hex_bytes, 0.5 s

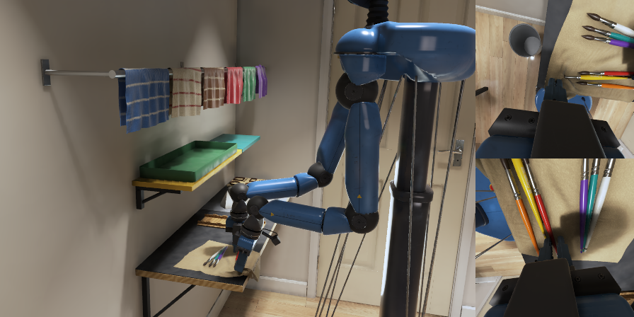R 14 692 1507, -1 100 0, -98 0 19, 14. L 18 665 1305, -25 97 7, 26 0 96, 2. Base. Camera 1468, 0 22 98, 100 -2 0

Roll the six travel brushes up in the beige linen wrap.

9298348017FE7FD7E6D9D800800800800800800FFF800800800
